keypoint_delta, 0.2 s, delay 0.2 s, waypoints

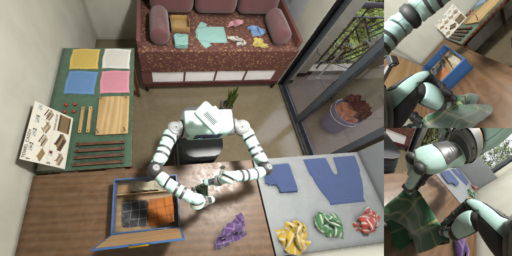R 231 1386 197, -1 100 0, 99 1 17, 0, tips 12 28 105, 16 40 105, 2 39 106. L 222 1387 303, -1 100 1, 99 1 17, 0, tips 10 -32 104, 17 -34 103, 4 -42 106. Base. Camera 1580, 8 89 45, 100 -9 0

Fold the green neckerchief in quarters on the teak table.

R488460482500500501500501501t503519494i500488495m502494497 L488460484500500498500500497t505485494i499506497m500508496 B501500501
